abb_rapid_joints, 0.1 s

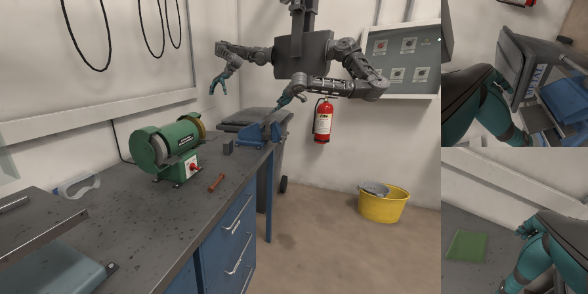R joints -18 105 10 141 61 -97 148, 380 -404 1213, 22 1 -98, 7 -100 0, 96, tips 15 -12 123, 21 106 124, 4 106 125, -13 107 122. L joints 44 36 -60 110 106 -78 -129, 354 -12 1126, 12 -70 -70, 99 12 4, 55, tips 15 1 124, 15 -95 125, 6 -44 74, -10 -40 66. Torso joints 549. Base. Camera 1504 441 1364, -75 -56 -35, -59 81 -6
T_ROB_R: MoveAbsJ [-17.6,105.3,9.7,141.4,61.2,-97.0,147.5], vmax, fine, tool0;
T_ROB_R: g_MoveTo 96.0;
T_ROB_R: Set_thumb [14.9,-12.0,123.1];
T_ROB_R: Set_index [21.1,105.6,124.2];
T_ROB_R: Set_middle [3.9,106.3,125.3];
T_ROB_R: Set_ring [-12.5,106.7,121.6];
T_ROB_L: MoveAbsJ [44.0,36.3,-60.1,110.1,105.6,-78.5,-129.3], vmax, fine, tool0;
T_ROB_L: g_MoveTo 54.6;
T_ROB_L: Set_thumb [15.3,0.5,124.3];
T_ROB_L: Set_index [15.2,-94.5,125.1];
T_ROB_L: Set_middle [5.9,-43.6,73.7];
T_ROB_L: Set_ring [-9.9,-40.4,66.0];
Set_torso [548.7];
Set_base [0.0,0.0,0.0];

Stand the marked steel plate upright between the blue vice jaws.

T_ROB_R: MoveAbsJ [-17.7,105.3,9.7,141.4,61.2,-97.0,147.6], vmax, fine, tool0;
T_ROB_L: MoveAbsJ [44.3,42.2,-56.0,115.1,110.4,-81.2,-128.5], vmax, fine, tool0;
T_ROB_L: g_MoveTo 54.9;
T_ROB_L: Set_index [15.1,-94.6,125.0];
T_ROB_L: Set_middle [5.9,-43.6,73.8];
T_ROB_L: Set_ring [-9.9,-39.9,65.4];
Set_base [0.2,0.0,0.0];
